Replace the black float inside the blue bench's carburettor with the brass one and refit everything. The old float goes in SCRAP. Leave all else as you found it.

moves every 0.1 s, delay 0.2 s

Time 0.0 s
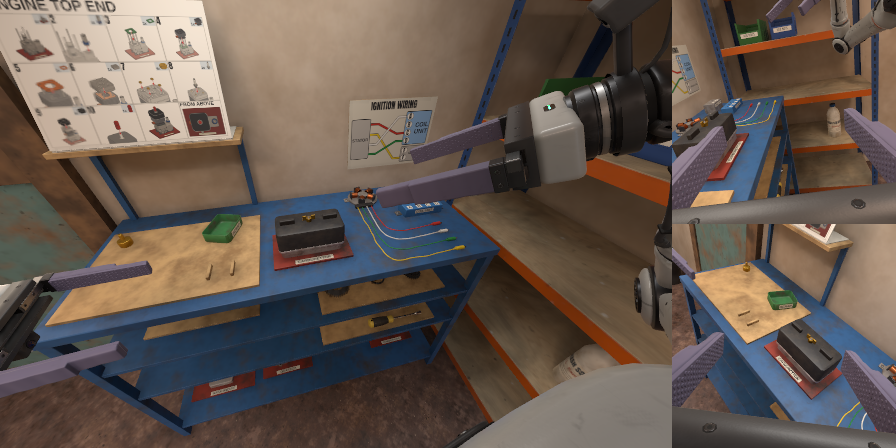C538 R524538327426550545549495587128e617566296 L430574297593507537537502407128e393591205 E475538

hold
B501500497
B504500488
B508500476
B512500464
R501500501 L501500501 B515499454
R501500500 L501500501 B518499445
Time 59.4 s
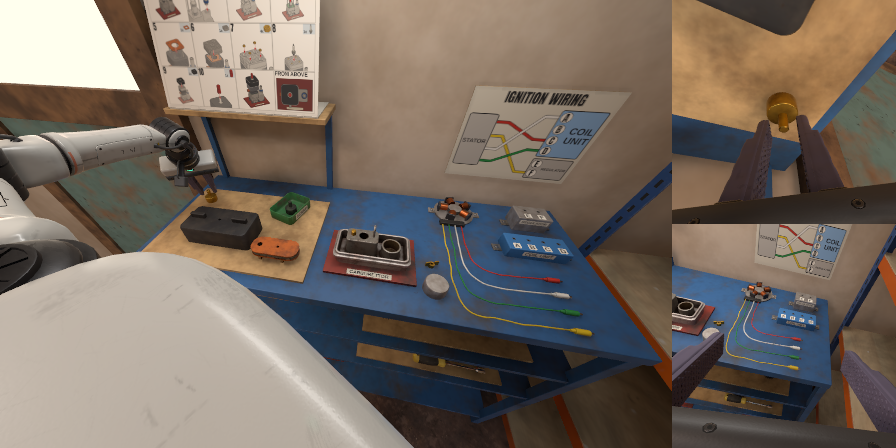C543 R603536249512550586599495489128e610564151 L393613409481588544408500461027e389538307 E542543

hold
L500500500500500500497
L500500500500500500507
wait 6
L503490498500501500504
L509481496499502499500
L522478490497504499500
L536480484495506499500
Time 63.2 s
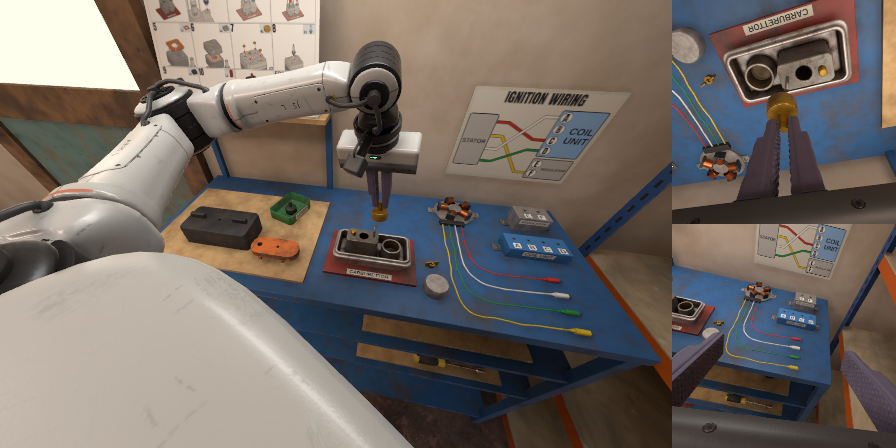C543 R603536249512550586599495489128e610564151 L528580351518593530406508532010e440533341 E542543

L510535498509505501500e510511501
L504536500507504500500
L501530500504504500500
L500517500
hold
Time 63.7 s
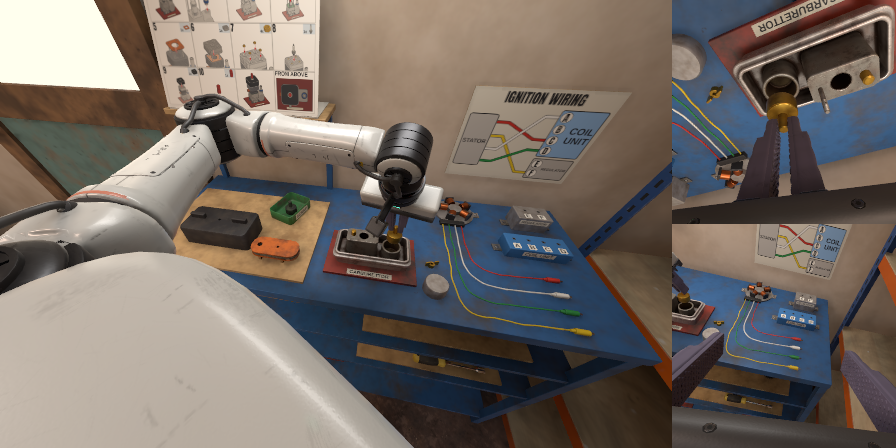C543 R603536249512550586599495489128e610564151 L536597349520588543409500541010e452537342 E542543

hold
hold
L499502500
L499504500501500500500
L500509500
L500513499
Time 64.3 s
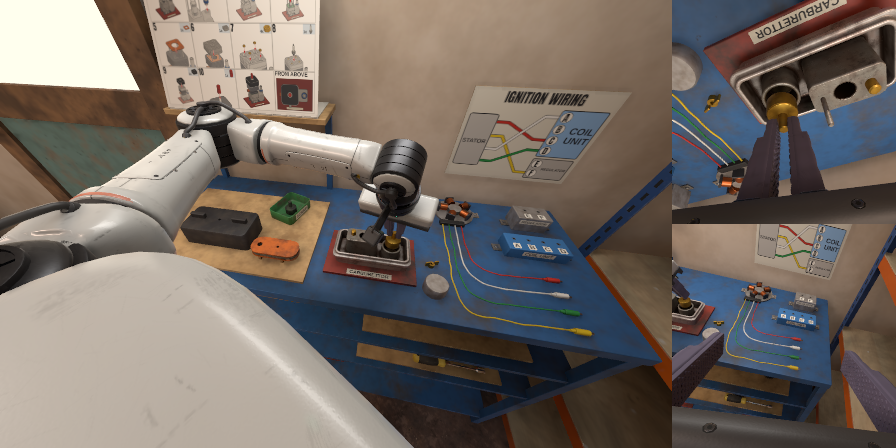C543 R603536249512550586599495489128e610564151 L536600349520588543409500542010e451539342 E542543

L500514500
L500514500500500500507
L500513500
L500510500
hold
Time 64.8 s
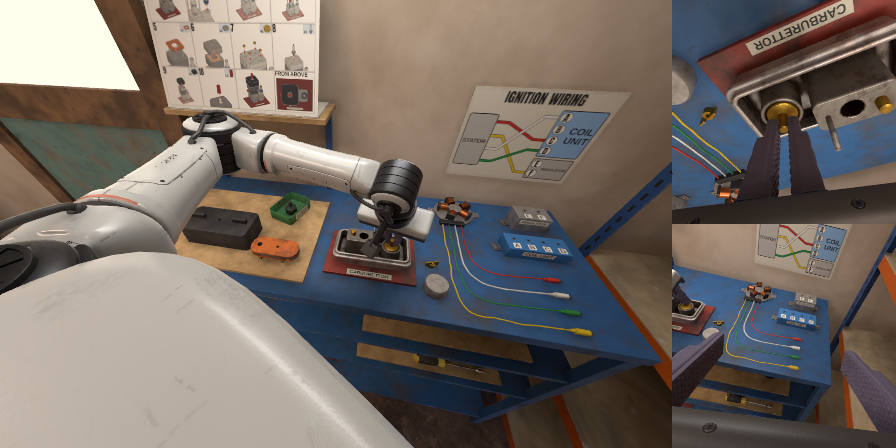C543 R603536249512550586599495489128e610564151 L536607349520588544409500542010e451542342 E542543

L500501500
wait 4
L500501500499500500513
hold
hold
hold
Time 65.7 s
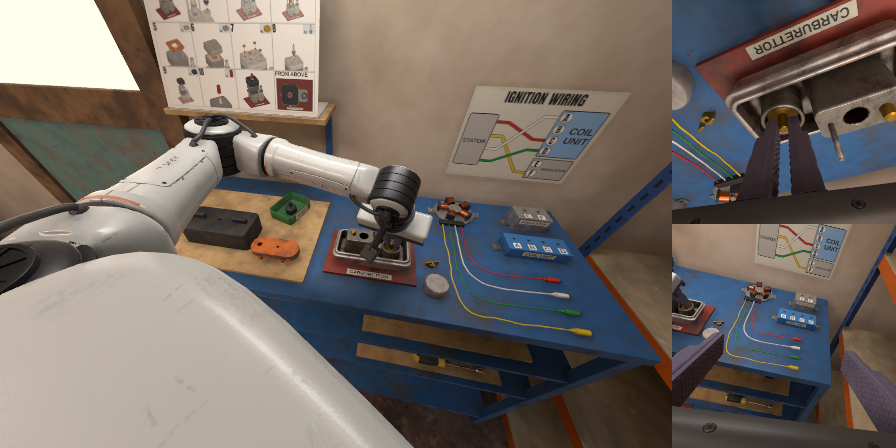C543 R603536249512550586599495489128e610564151 L536609349520588544409500542010e451543342 E542543

hold
hold
L500498500500499500500
L500492500499498499500
L501486499497496499500
L501484498494492498500
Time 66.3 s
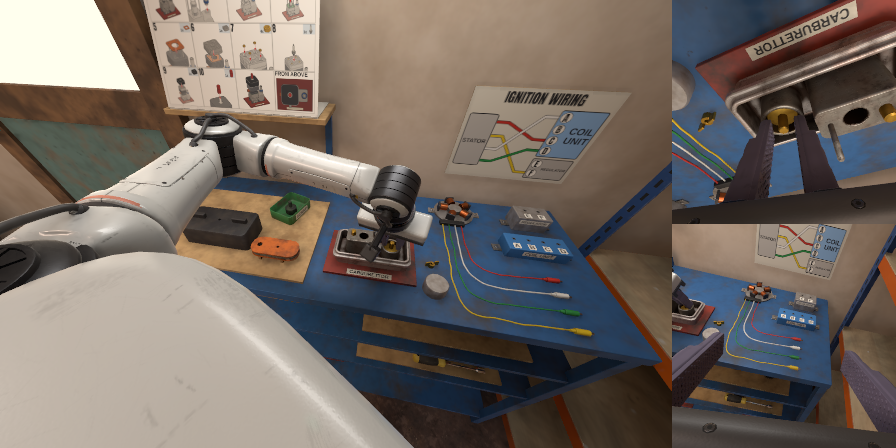C543 R603536249512550586599495489128e610564151 L536608349520588544409500541023e451543342 E542543

L504483496492488497500
L507483492491486498500
L511487489490485498500
L515494486490485498500
L516501485491485498500
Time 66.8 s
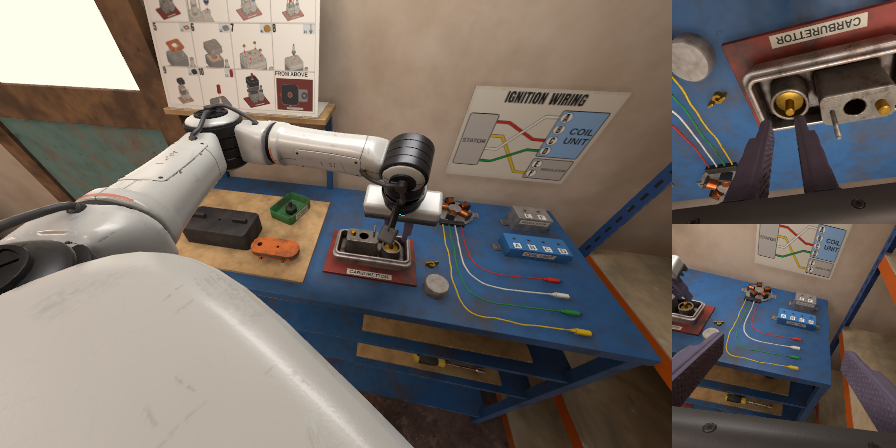C543 R603536249512550586599495489128e610564151 L538600347516592536403507525023e454540342 E542543

L516505485492485499500
L516507485492485499540
L516509485491485499540
L515511486491484500540
L515511486492484501540
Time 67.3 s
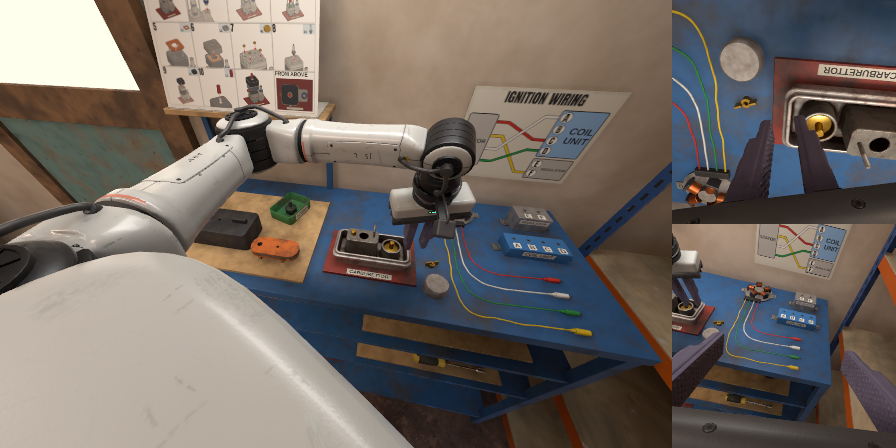C543 R603536249512550586599495489128e610564151 L547600339510597524401512494023e467541341 E542543

L515511485492485501500
L515511485492485500500
L514512487493484501500
L513513488493484502500
L511514489494486502500
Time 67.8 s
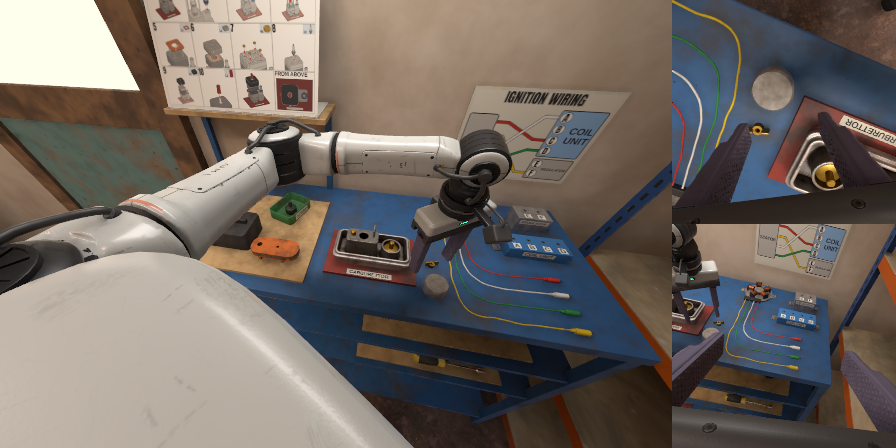C543 R603536249512550586599495489128e610564151 L555606331504599510408508463074e478546338 E542543

L507512493496489501500
L503508496497494500500
L501504499499498500500
hold
L500500501500500500500
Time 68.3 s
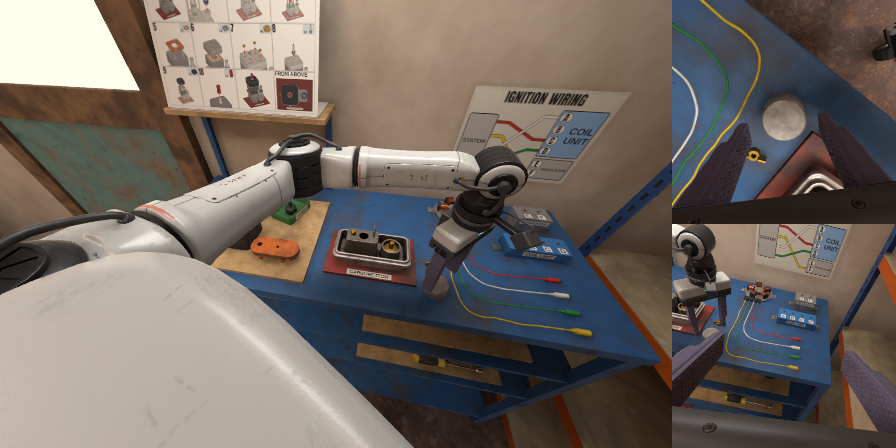C543 R603536249512550586599495489128e610564151 L560613326500600500419500442074e485550335 E542543

hold
hold
L500510500
L500519500
L500521500
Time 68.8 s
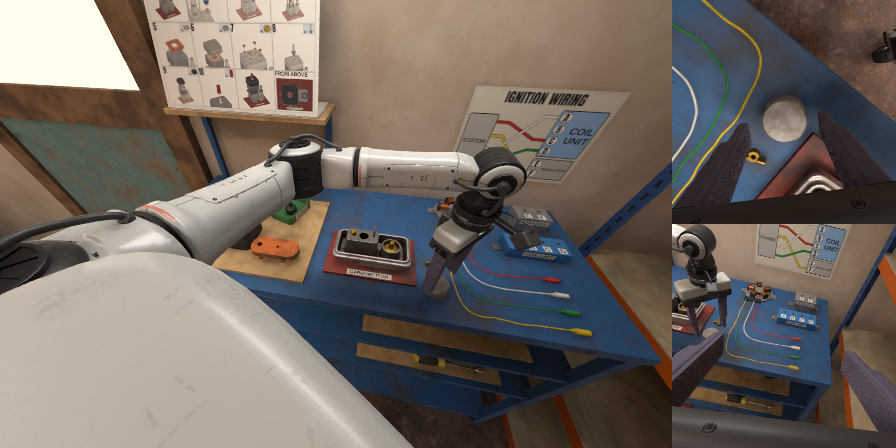C543 R603536249512550586599495489128e610564151 L560613326500600500419500441074e485550335 E542543

L500518499
L500510500
L500503500
hold
L500500500500500500460
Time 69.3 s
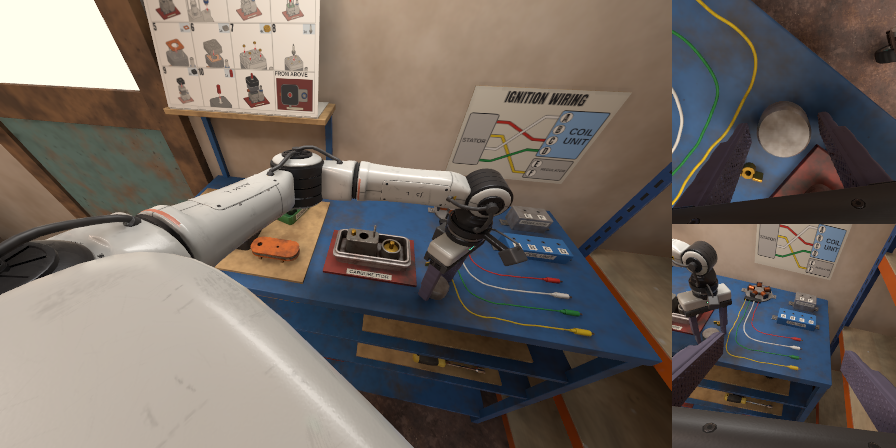C543 R603536249512550586599495489128e610564151 L560622326500600500419500441074e485554334 E542543

L500500500500500500460
L500500500500500500460
hold
L500500500500500500460
L500500500500500500490
L500500500500500500490
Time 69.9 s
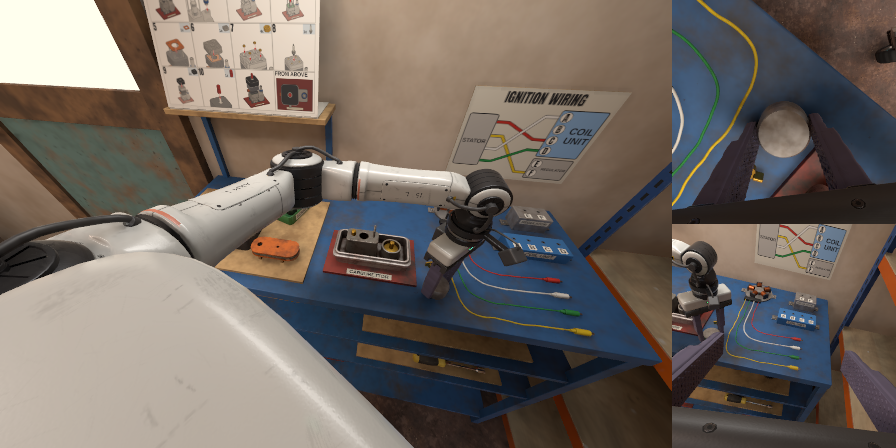C543 R603536249512550586599495489128e610564151 L560622326500600500419500441054e485554334 E542543

L500500500500500500490
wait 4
L500491500500497500500
L499482500500493500500
L498473502500489500500
L495468504500485500500
L490468509500483500500
L485472514500482500500
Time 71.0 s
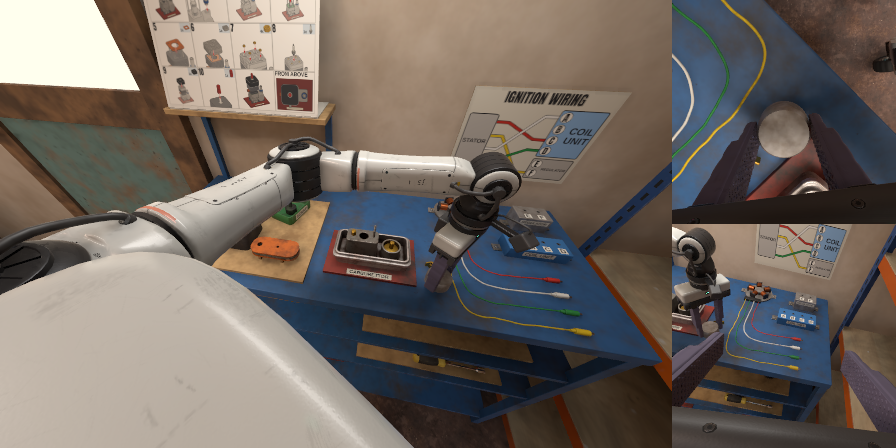C543 R603536249512550586599495489128e610564151 L559613327500600500427500431054e485551335 E542543

L480478519500482500500
L477483522500482501500
L475488523499482501500
L474492524500483500500
L474495524500483500500
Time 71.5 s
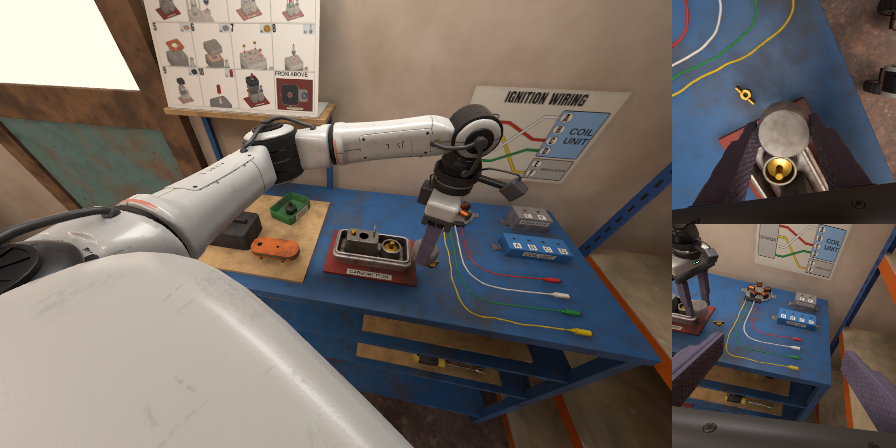C543 R603536249512550586599495489128e610564151 L549600336500600500455500411054e476545339 E542543

L476498522500484500500
L482503517500487501500
L488506511500490501500
L494505506
hold
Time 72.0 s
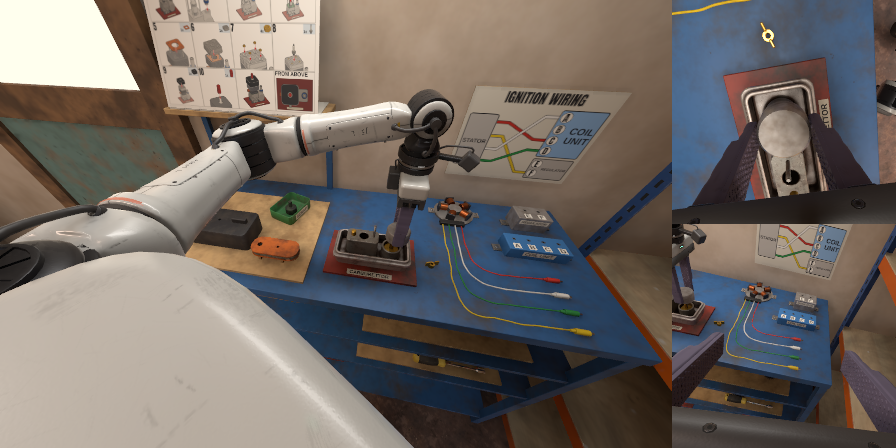C543 R603536249512550586599495489128e610564151 L537599347500600500482500402054e463544341 E542543

hold
hold
L500502500
L500505500
L500511500
L500517500
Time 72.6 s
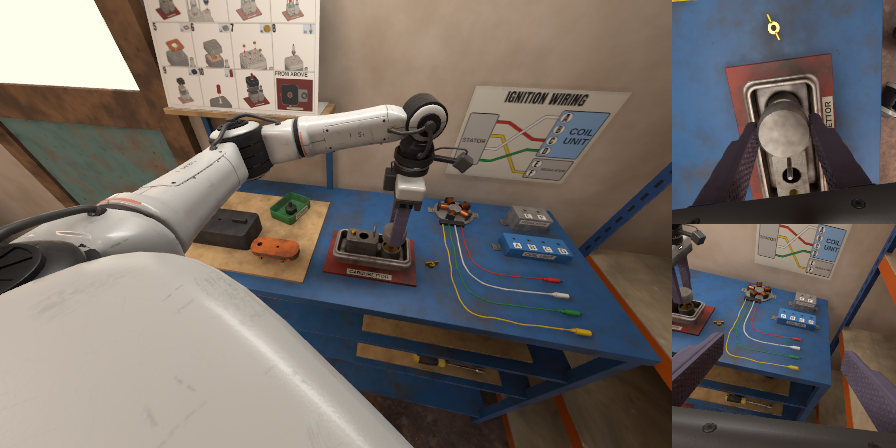C543 R603536249512550586599495489128e610564151 L536601348500600500485500401054e462545341 E542543

L499518500
L500516499
L500513500
L500511500
L500512500
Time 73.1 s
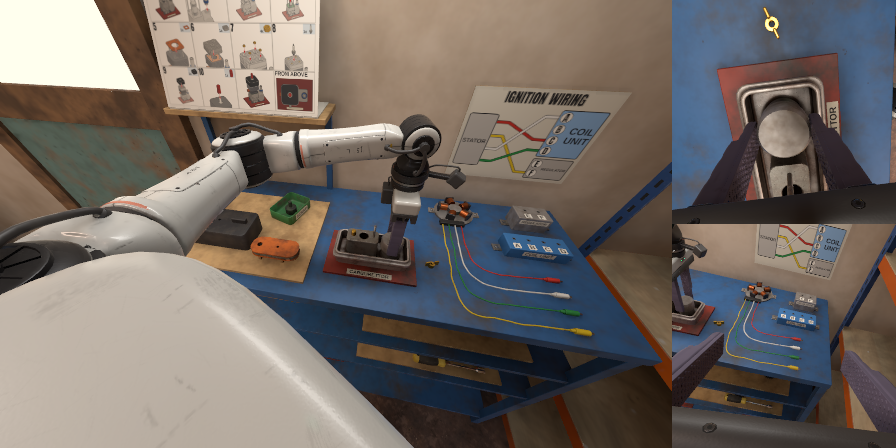C543 R603536249512550586599495489128e610564151 L536609348500600500485500401054e461548341 E542543

L500515500500499500500
L500516500
L500514500
L500509500
L500503500
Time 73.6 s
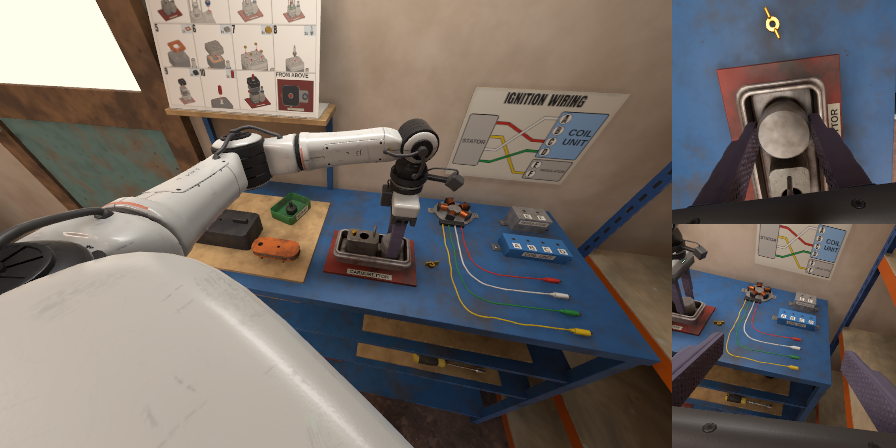C543 R603536249512549586599495489128e610565152 L536610348500600500485500401054e462549342 E542543

L500500500
L500497500
hold
hold
hold
L500497500500500500515
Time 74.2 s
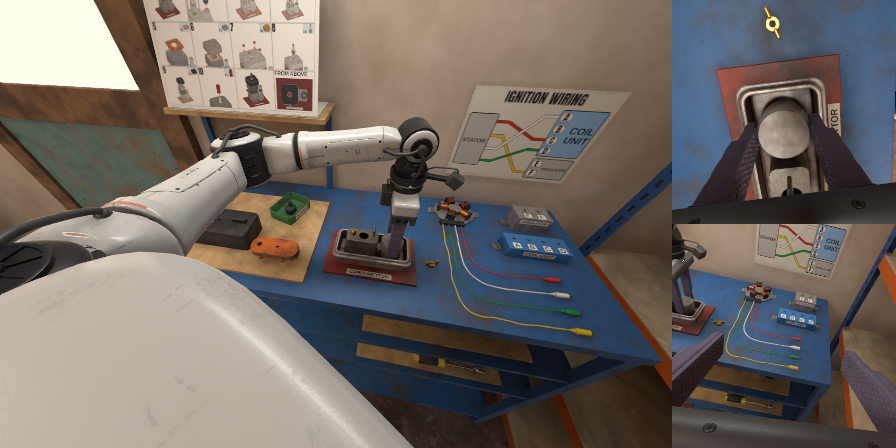C543 R603536249512550586599495489128e610564151 L536610348500600500485500401054e461549341 E542543

hold
hold
hold
L500496499
L500486500
L496479500
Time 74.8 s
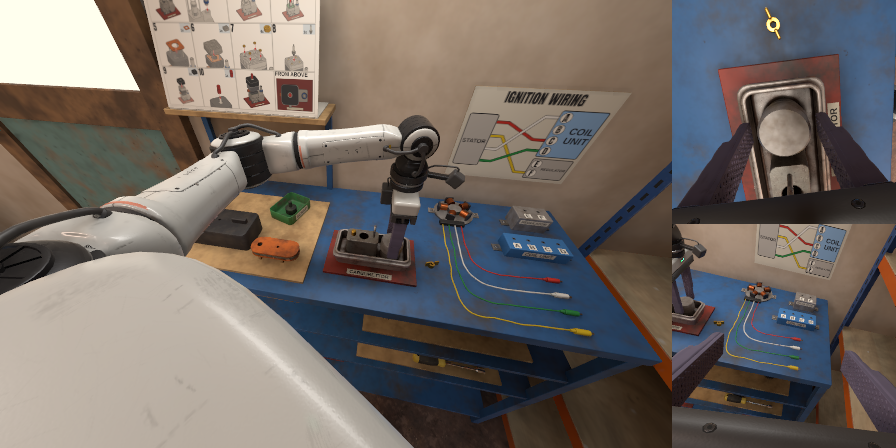C543 R603536249512550586599495489128e610564151 L536609348500600500485500401069e461549341 E542543

L490480501501500499500
L479485502504500497507
L465492504508501494500
L456498506511501492500
L452503506513500492500
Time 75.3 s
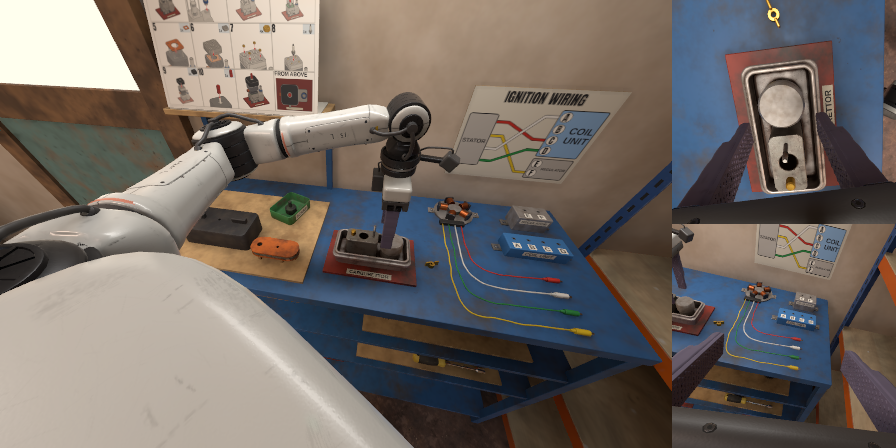C543 R603536249512550586599495489128e610564151 L529600348504600505485506401069e455545342 E542543

L451505505512500494500
L450505504509500498500
L448506504504500502500
L447507502499500505500
L446507500493500507500
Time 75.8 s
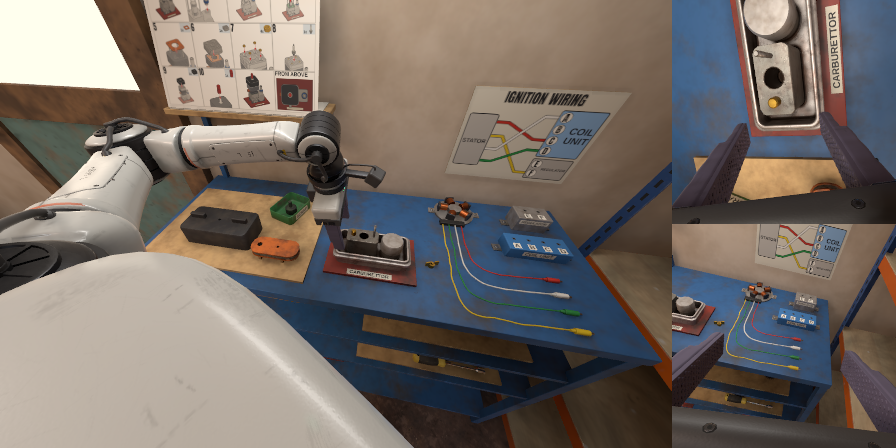C543 R603536249512550586599495489128e610564151 L502601351514596526486528405076e420544334 E542543

L446507499488500508500
L447508499486500508500
L449509498486500506500
L458511499489500504500
L471513499494500502500
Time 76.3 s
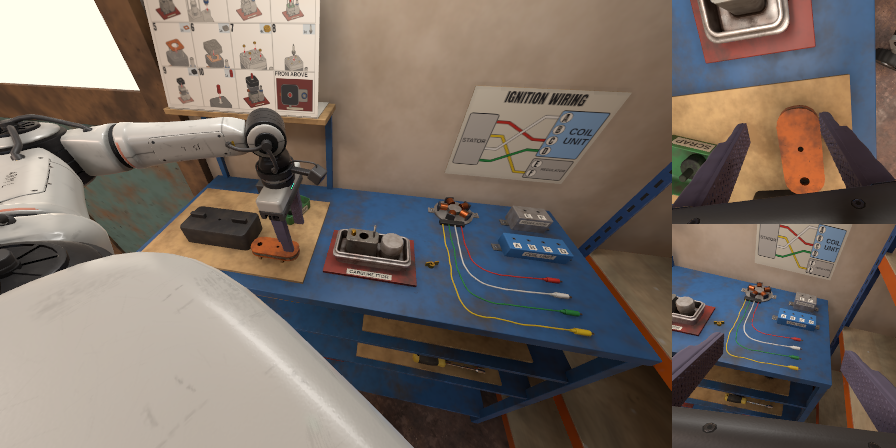C543 R603536249512550586599495489128e610564151 L472605350502600508484509402076e401539321 E542543

L484511500
hold
L499501500
hold
hold
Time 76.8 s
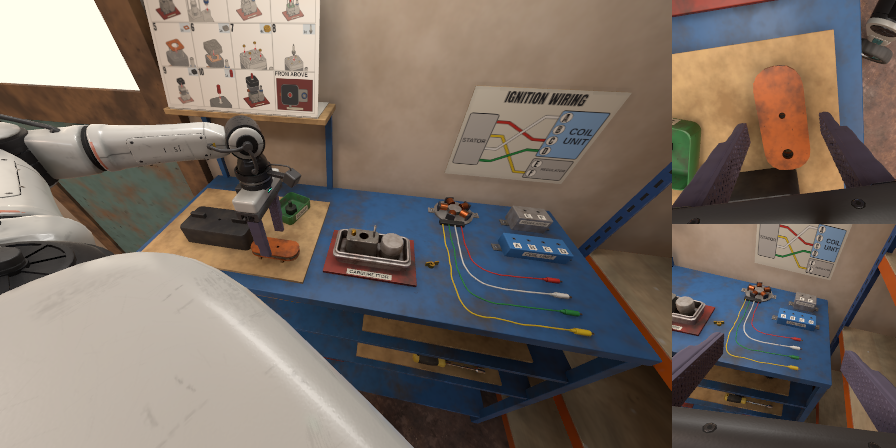C543 R603536249512550586599495489128e610564151 L461610350500600500484500401076e395536314 E542543

L500509501
L500517501500501500500
L500518500
L500515500
L501508500
hold
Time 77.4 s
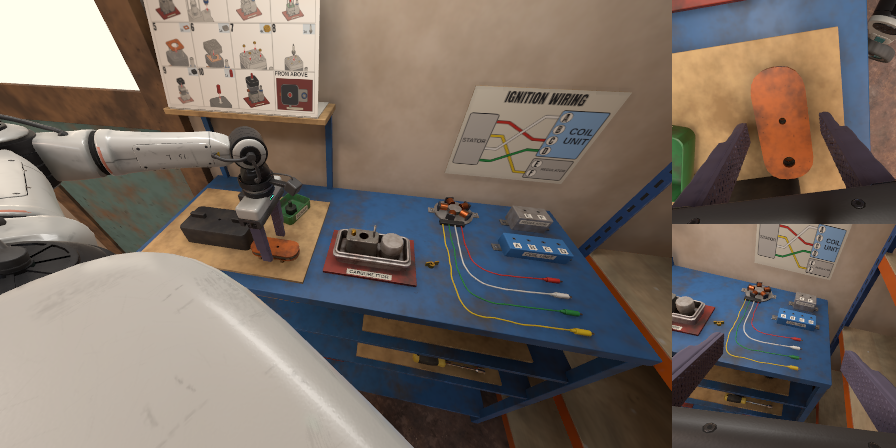C543 R603536249512550586599495489128e610564151 L461616350500600500483500402076e395537315 E542543

L500500500
L500500500500500500477
hold
hold
hold
hold
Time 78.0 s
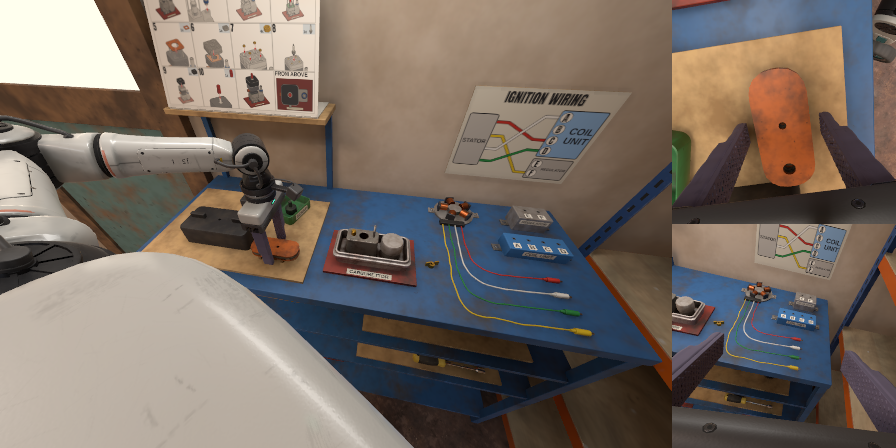C543 R603536249512550586599495489128e610564151 L461618350500600500483500402076e396537315 E542543

hold
hold
L500500500500500500496
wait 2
L502490500500500500504
L508480500501500500500
L521474501506500499500
L533472503510500498500
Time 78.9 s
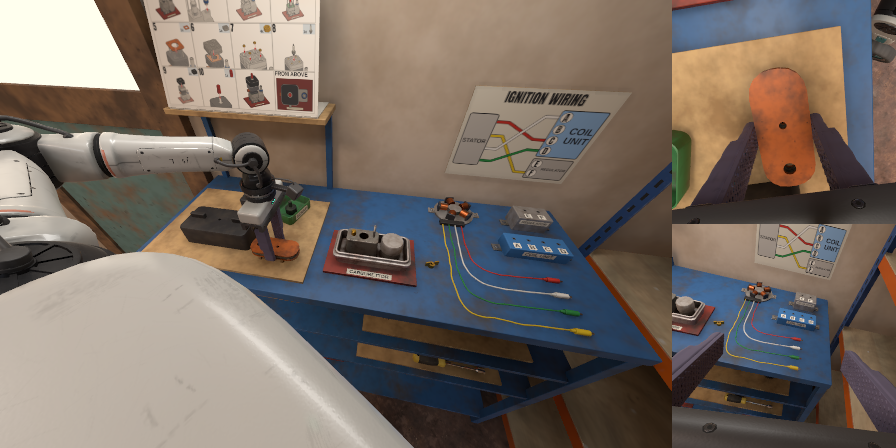C543 R603536249512550586599495489128e610564151 L461616350500600500483500402056e396537315 E542543

L542473503513500496500
L547476503514500494500
L548478503511500493500
L549479502506500494500e530504524
L548480499499500497500e540501527
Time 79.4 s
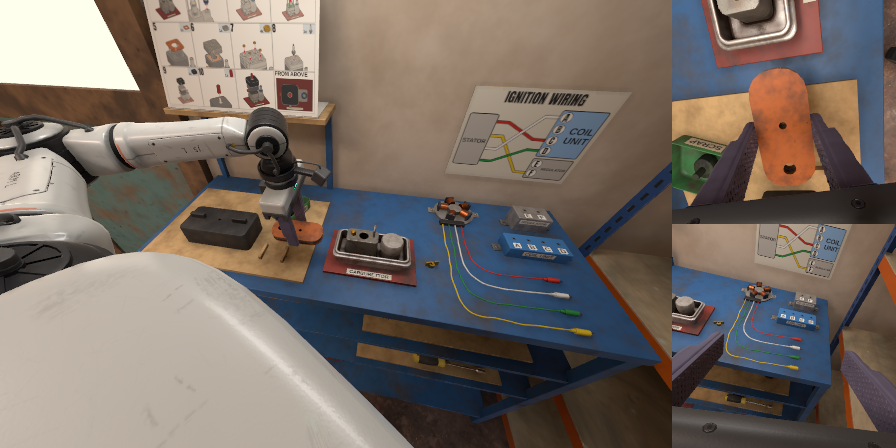C543 R603536249512550586599495489128e610564151 L480602351505598520483520404056e403540323 E542543

L547480497493500500500
L546482496488500503500
L545484496486501506500
L540490496489501506500
L534497496492500505500
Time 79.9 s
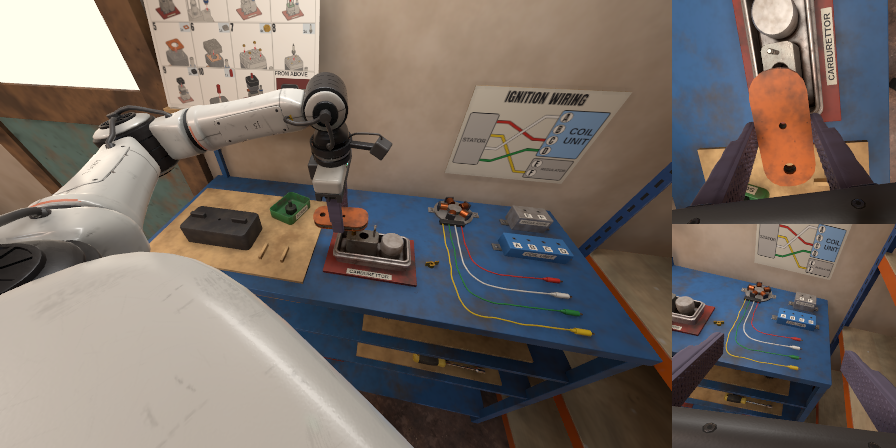C543 R603536249512550586599495489128e610564151 L506591351508599514484515402056e428541337 E542543

L523507498496500503500
L512513499498500501500
L504511500
L501504500500500500500
hold
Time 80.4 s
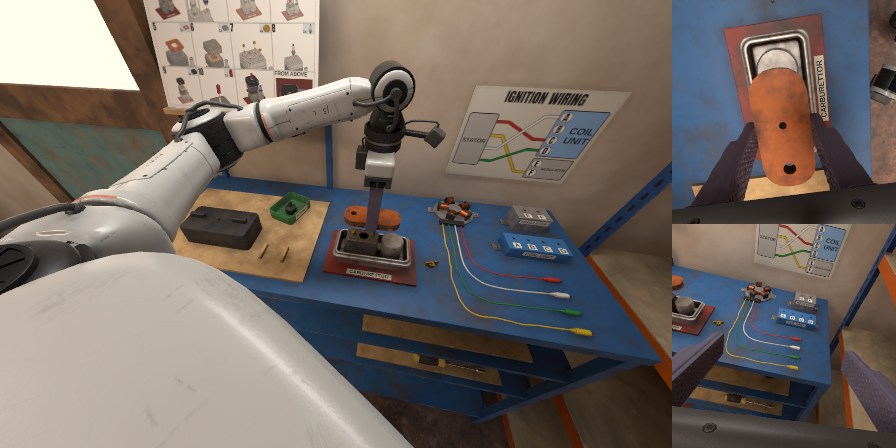C543 R603536249512550586599495489128e610564151 L522591350500600500483500401056e449541342 E542543

hold
L500501501
L500504501
L500510500
L500515500
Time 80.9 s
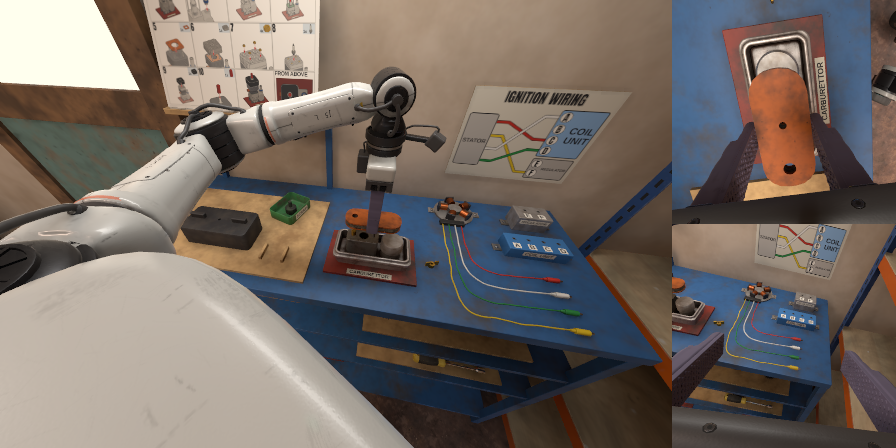C543 R603536249512550586599495489128e610564151 L522592350500600500483500401056e450542342 E542543

L499517500
L499517500500500500506
L500515500
L500512499
L500507499
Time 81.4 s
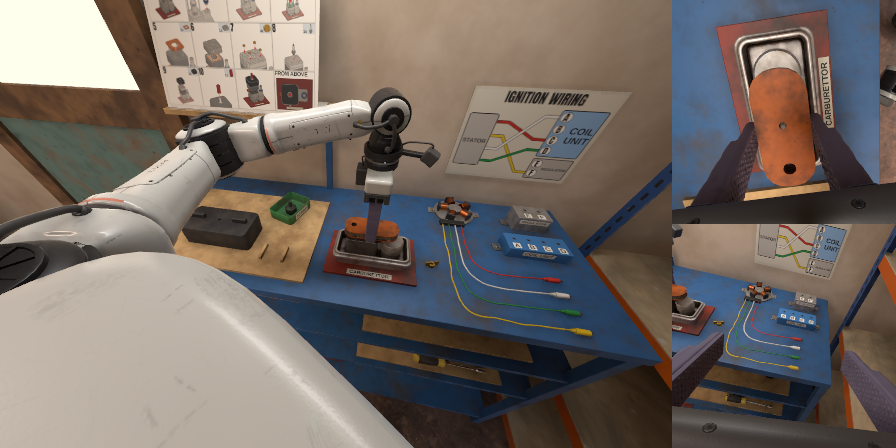C543 R603536249512550586599495489128e610564151 L522600350500600500483500401056e449545342 E542543

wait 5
L500501500500500500515
hold
hold
hold
hold
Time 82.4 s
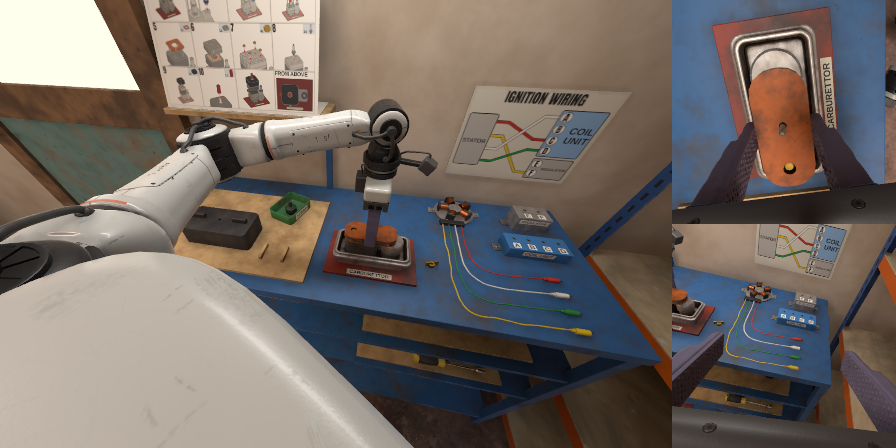C543 R603536249512550586599495489128e610564151 L522603350500600500483500401056e448546342 E542543

hold
L500494500
L500485501
L494480502501500499500
L485480503502500498500
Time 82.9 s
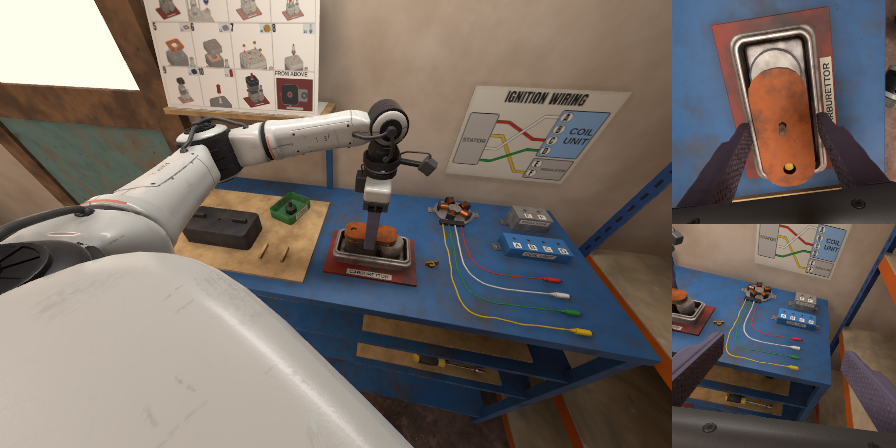C543 R603536249512550586599495489128e610564151 L522603350500600500483500401071e448546341 E542543

L472485507506500496540
L460491512511500494540
L452497514514500494540
L449499514514500495540
L449501513512500497534
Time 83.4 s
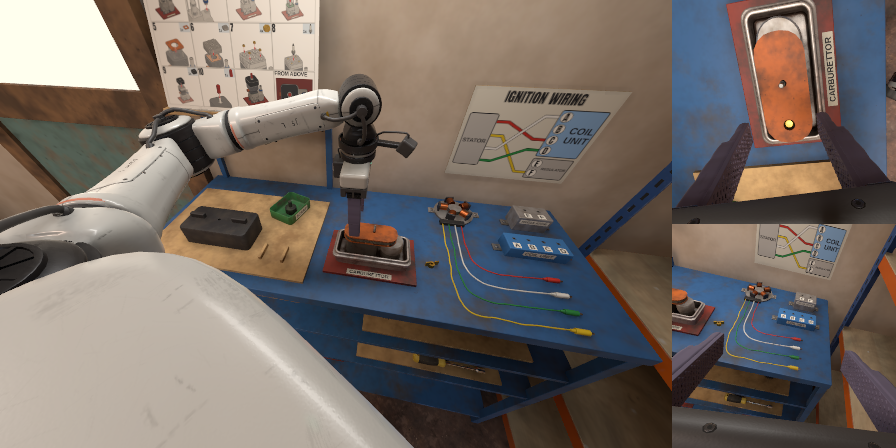C543 R603536249512550586599495489128e610564151 L510594353506599510484511402071e433543339 E542543

L448501512508499501500
L447501511504499504500
L446502510501499505500
L446502510500499505500
L446502510500499505500
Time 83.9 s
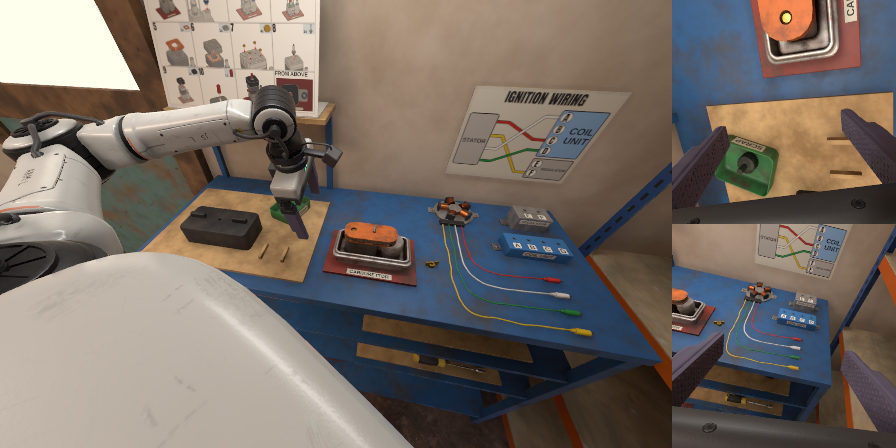C543 R603536249512550586599495489128e610564151 L482594360508595529484530406122e403539323 E542543

L446502510499499505500e476492470
L446502509497499505500e480495472
L447502507492499504500e486496478
L448503506487500503500e492498487
L449503505484500501500
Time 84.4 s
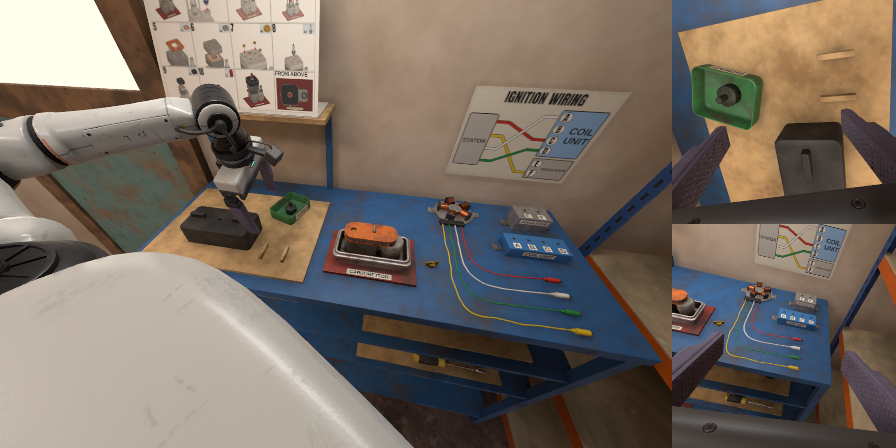C543 R603536249512550586599495489128e610564151 L452595364500596528483527405122e388534305 E542543

L451505505485500499500
L459508504489500499500
L471510504494500500500
L484509503498500500500
L494505501
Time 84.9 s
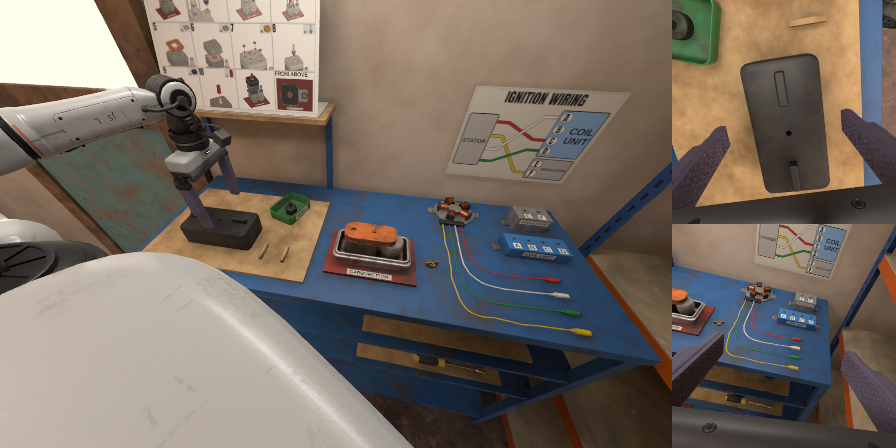C543 R603536249512550586599495489128e610565151 L425598367500600502483502401122e386533301 E542543

hold
L500500500500500501500
hold
hold
L500508500
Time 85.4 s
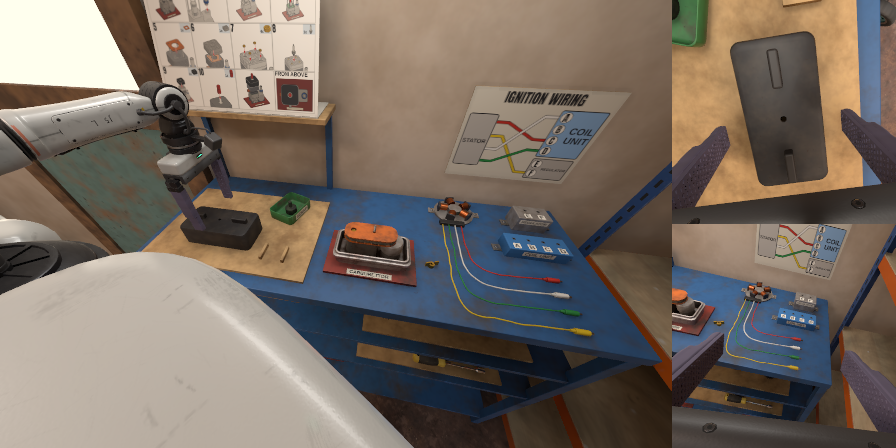C543 R603536249512550586599495489128e610564151 L420600367500600500483500401122e386533300 E542543

L501517500500499500500
L501523500
L500524500
L500521500
L500515500
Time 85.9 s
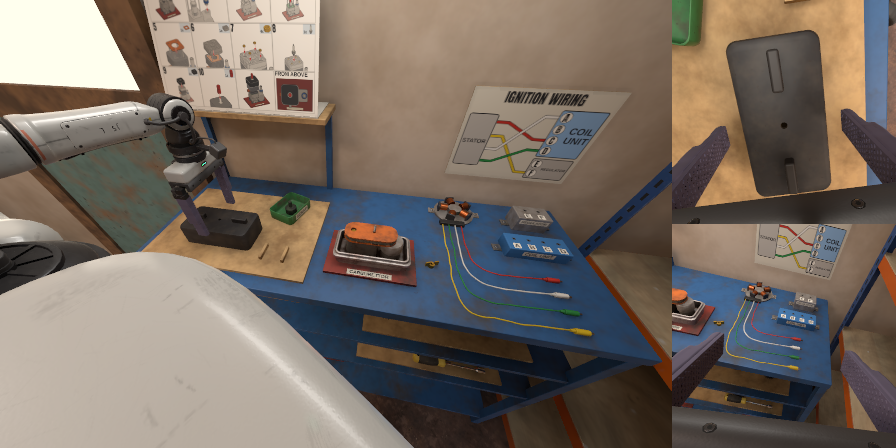C543 R603536249512550586599495489128e610564151 L421607367500600500484500401122e386533301 E542543

L500508500
hold
hold
L500499500500500500472
hold
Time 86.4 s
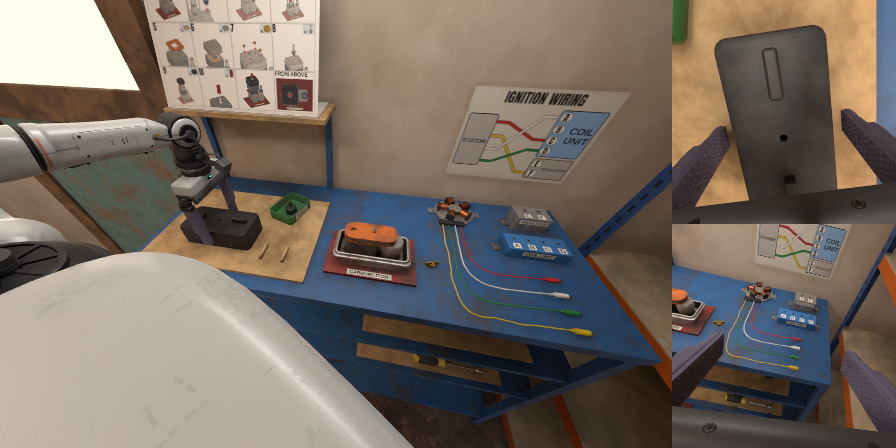C543 R603536249512550586599495489128e610564151 L420614367500600500484500401122e386532302 E542543

hold
hold
hold
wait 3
L500489500501500500495
L501477500502500500500e497502495
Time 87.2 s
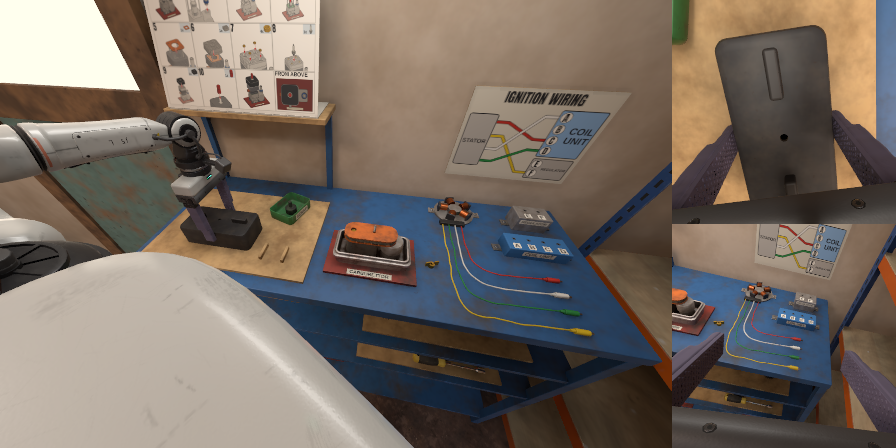C543 R603536249512550586599495489128e610564151 L420614367500600500484500401097e386532302 E542543

L506468500505500501500
L514464501509500503500
L527467499513500503500
L537472497516500502500
L545479495514501500500
